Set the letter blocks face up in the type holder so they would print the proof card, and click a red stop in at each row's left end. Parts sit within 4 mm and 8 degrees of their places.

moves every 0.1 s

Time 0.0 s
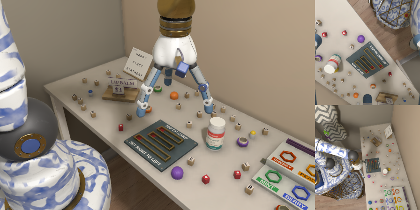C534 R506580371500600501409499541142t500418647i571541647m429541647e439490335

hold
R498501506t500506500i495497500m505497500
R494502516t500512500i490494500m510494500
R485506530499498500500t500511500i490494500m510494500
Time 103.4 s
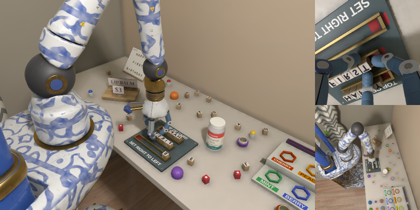C534 R496650425500600500528500596023t500479647i514508645m482511647e480509415

R500495500
R500485500i502502501
R496478510500502500500
R489476529500505500500i502501500
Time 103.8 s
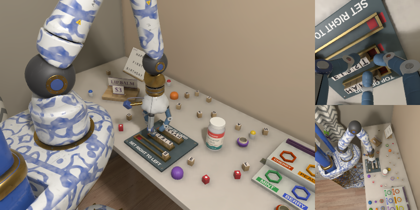C534 R495644426500600500529500596026t500478647i517510647m481511647e474505414

R481478545499512500500
R474482551499521500500
R471486553500528500500e461497526
R471489554501531500500
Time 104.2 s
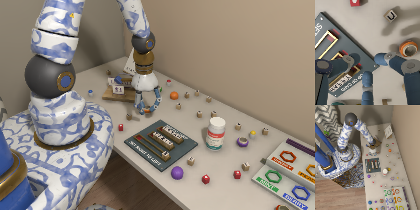C534 R485636447500600499555501584027t500478647i519510647m481511647e458502424

R472490555501532500500
R473491554500533500500
R473491554500533500500
R472493555501533499500
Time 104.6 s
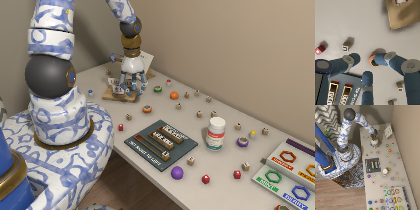C534 R475633467499600499585501553027t500478647i519510647m481511647e444505434

R472494554501533499500
R473495554501533500500
R473496555501533500500
R473498555501533500500
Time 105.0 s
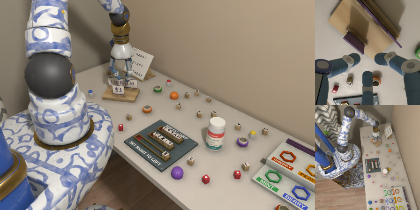C534 R462630494500600499600500500027t500478647i519510647m481511647e431512445

R472500554501533500500
R473501554501533499500
R474504554502533499500
R474507554502533500500
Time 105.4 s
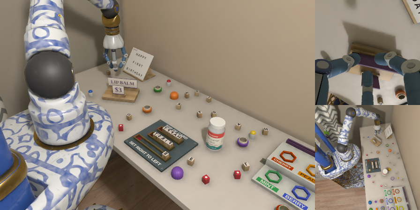C534 R450630518500600499588499453027t500478647i519510647m481511647e421526456

R474511554501532500500
R474515554501531500500
R477520548502525500500
R482524538502517500500
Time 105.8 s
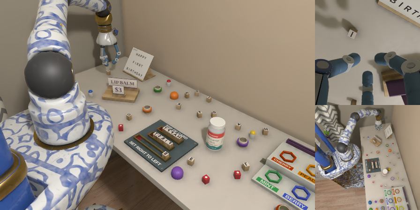C534 R438636541500600499560499420027t500478647i519510647m481511647e419548467

R488522527502509501500
R495516516501504501500
R500509507
R501504502
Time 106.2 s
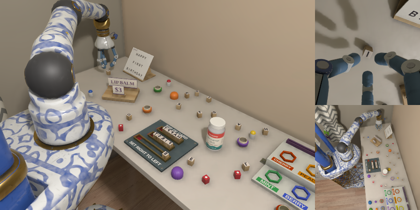C534 R434643548500600499553499415027t500478647i519510647m481511647e423562471

R501501501501500500500
hold
hold
hold
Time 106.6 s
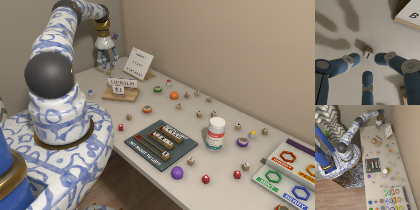C534 R434643549500600500553500415027t500478647i519510647m481511647e423562471

R500502500500495500500t500498500i502501500m498501500
R500504501500491500500
R500508502500491500500i501501500
R500511501500493500500
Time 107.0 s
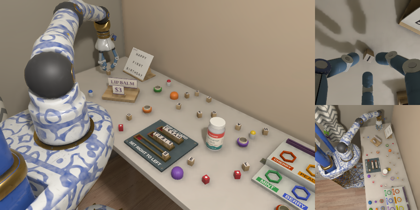C534 R434646549500600500562500422031t500477647i520511647m480512647e424564471

R499513501500496500500
R500515500
R500513500
R500508500
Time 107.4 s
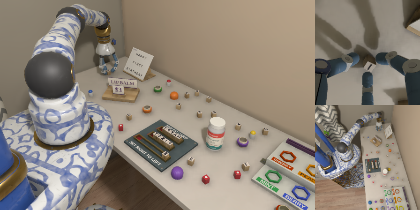C534 R434652549500600500564500423031t500477647i520511647m480512647e425568472

hold
hold
hold
hold
R500499500500499500500t500504500i497499500m503498500
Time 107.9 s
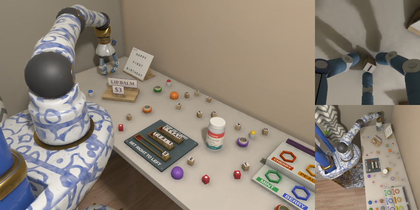C534 R434652549500600500564500423031t500477647i520511647m480512647e425569472

Rt500510500i493496500m508495500
R500499500t500513500i490494500m511494500
Rt500503499i497498499m504498499
Rt500505497i493496496m507496496
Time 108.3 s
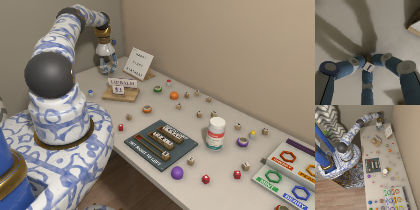C534 R434652549500600500564500424016t500486647i515508647m486508647e425569472

Ri492497496
Rt500506498i491496497m508496496
Rm508497497
hold
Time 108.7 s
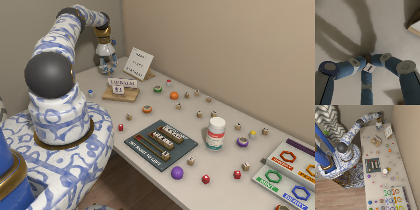C534 R434652549500600500564500424012t500489646i514507647m486506646e425569472

R500498500t500502499i491497496m509497497
R500489500
R501478498m509498496
R507464486
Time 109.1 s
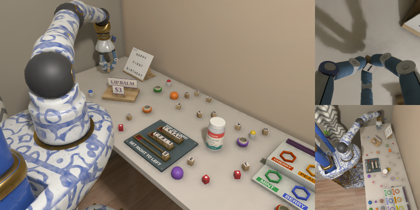C534 R434647549500600500564500423012t500489646i514506647m486506647e424565471

R514456472i491498496
R519458458500499500500
R523466449e486438471
R526475443m509499497
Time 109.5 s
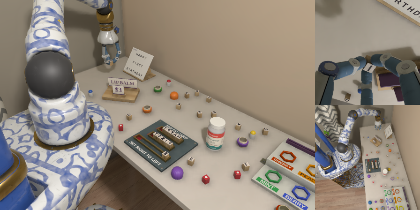C534 R443629530499600501565501424012t500489646i514506647m486506646e418537462

R527482441
R528488440499499499500
R529493439
R529496438498499500500
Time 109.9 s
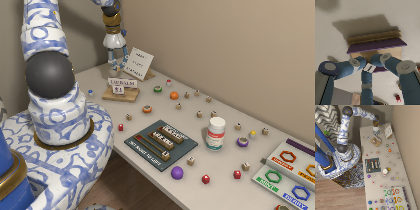C534 R454625507500600502566501424012t500489646i514506647m486507647e419518448

R529499439498499500500
R528502439
R528503439499499499500
R529505439i490499496
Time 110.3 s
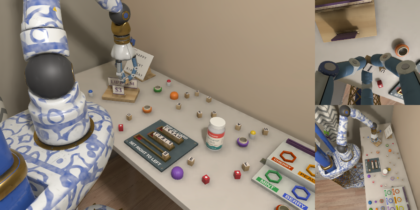C534 R465626481500600501567501425012t500489646i514506647m486507647e427507437

R530507439499499500500m509499496
R529509439
R530510440499499500500t500501500
R535511443
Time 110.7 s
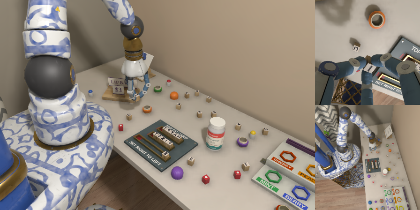C534 R479630452499600501568501427012t500489646i514507647m486507647e438501429

R539513446498499500500
R539514447
R536514445499499500500
R528515441m510499496
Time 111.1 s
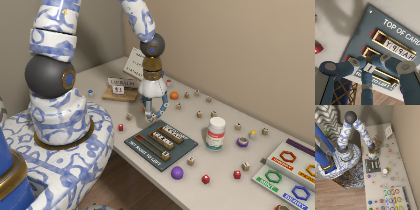C534 R495636428499600501569501427012t500489646i514507647m486507647e455502426

R520515440
R511513445499499499500e534504480
R506511454
R503509469
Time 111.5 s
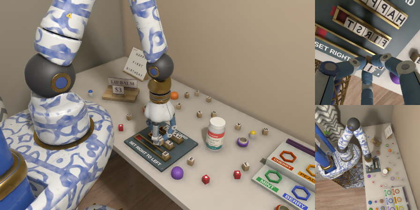C534 R500642407500600500569500428012t500489646i514507647m486507647e471504417

R502506482
R501502492
hold
hold
hold
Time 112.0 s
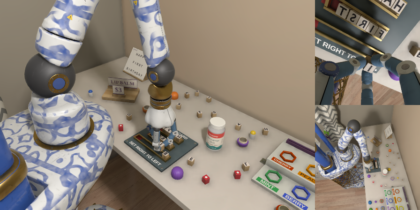C534 R500643404500600500569500428012t500489646i514507647m486507647e474504413

R501502503
R501504504
R501506503500500501500
R500507501
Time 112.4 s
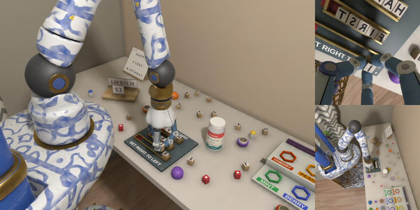C534 R501644405500600500569500428012t500489646i514507647m486507647e476505414

R500509500
R501510499
R502509499
R501507499
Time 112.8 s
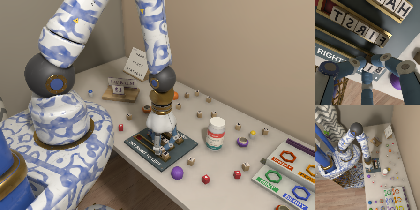C534 R501648404499600499569500428012t500489646i514507647m486507647e481508413

R501504499
R501502500t499500500
R500501500501500500500
hold
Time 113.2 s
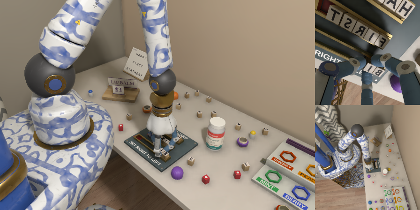C534 R501650404499600500569500428012t500489646i513507647m486507647e483509411

Ri492498496m509499497
hold
Ri494499497m507500497
Ri498500499m503500499
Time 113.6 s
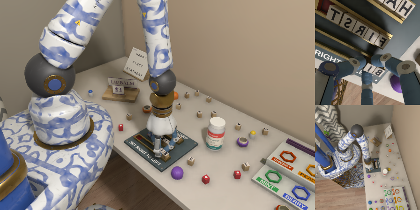C534 R501650404499600500569501428013t500489646i514507646m486507647e483509411

Rt500499500i501500500m499500500
Rt500498500i501501500m499501500
Rt500497500i501501500m499501500
Rt500497500i502501500m498502500
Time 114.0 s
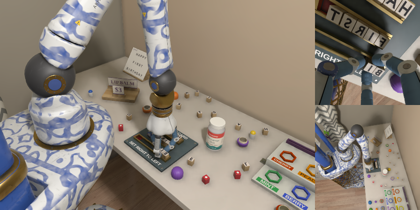C534 R501650404499600500569501428016t500487646i515508647m484508647e483509411

R500500500t500493500i504503500m495503499
Rm496503500
Rt500495501i502502500m499502500
hold
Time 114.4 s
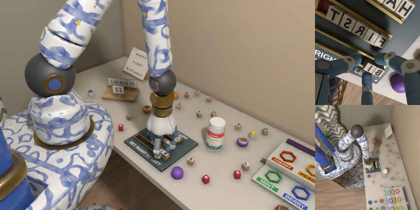C534 R501650404499600500569501428026t500480646i519510647m480511647e483509411

R500498500
R500490500t500499500
R501480503
R504473518499500499500
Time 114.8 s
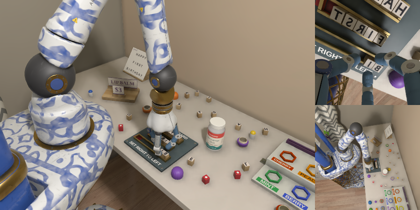C534 R501646405499600501569501428027t500479647i519511647m481511647e478506413

R506470536
R498473549
R488479555
R476485556
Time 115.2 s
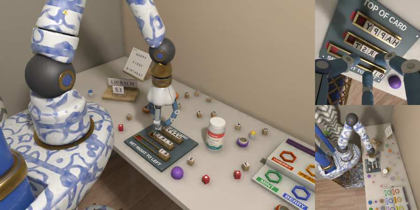C534 R500634424500600500569500428027t500479647i519511647m481511647e459502424

R466488554
R459490549
R456491546501500500500
R455493546
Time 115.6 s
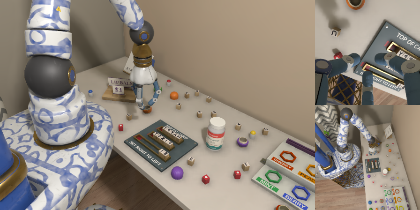C534 R486630443500600499569500428027t500478647i519511647m481511647e442500428

R457495545501500500500
R466499542
R475502537
R485503527
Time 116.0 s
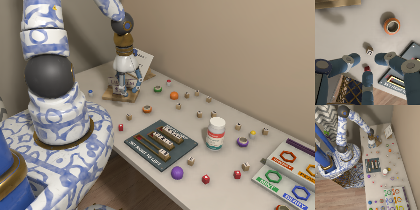C534 R469629463500600499569499428027t500478647i519511647m481511647e430503432

R492502515
R497501506
hold
hold
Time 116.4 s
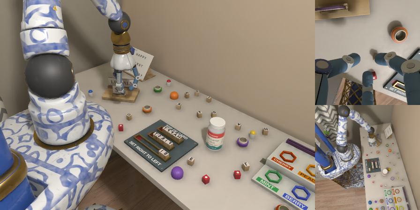C534 R466630467500600500569500428027t500478647i519511647m481511647e429504434

hold
hold
hold
B498496500
B494489500
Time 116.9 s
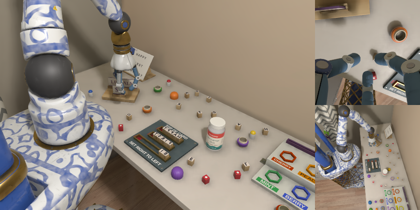C534 R467630467500600500569500428027t500478647i519511647m481511647e430504433

B489480500
B485473500
B482467500
B479463500
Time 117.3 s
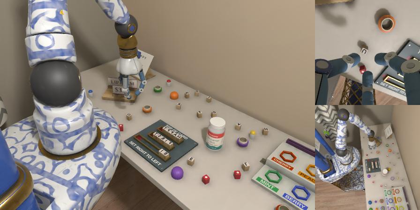C534 R474630457500600500569500428027t500478647i519511647m481511647e437504423

B477459500
B476457500
B476457500
B477459500
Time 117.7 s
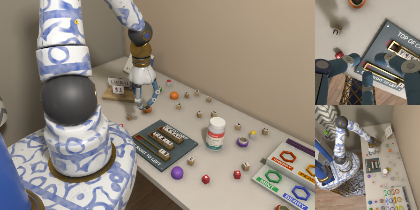C534 R487630440500600500569500428027t500478647i519511647m481511647e449504406

B479462500
B482467500
B485473500
B489480500
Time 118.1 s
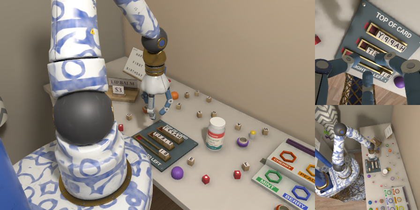C534 R497630426500600500569500428027t500478647i519511647m481511647e459504393

B493487500
hold
hold
hold
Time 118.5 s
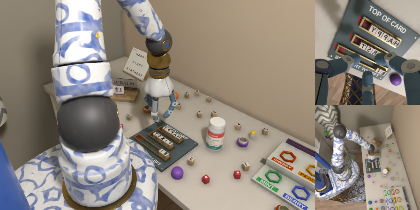C534 R499630423500600500569500428027t500478647i519511647m481511647e462504390

hold
R501499501
R503498509500499500500
R507497519500498500500
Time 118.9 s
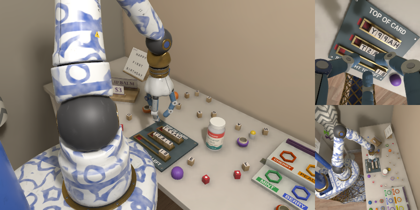C534 R499630424500600500569500428027t500478647i519511647m481511647e462504391

R514499535500494500500
R519502549500489500500
R521507556500487500500
R522511557501486500500
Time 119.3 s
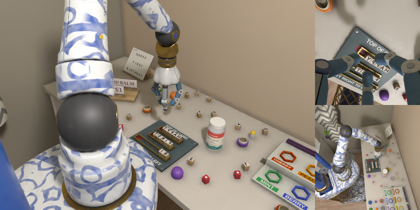C534 R507630444500600499579500438027t500478647i519511647m481511647e465513402

R522515556501485500500
R521519554501486500500
R518522546501489500500
R514522536502491500500
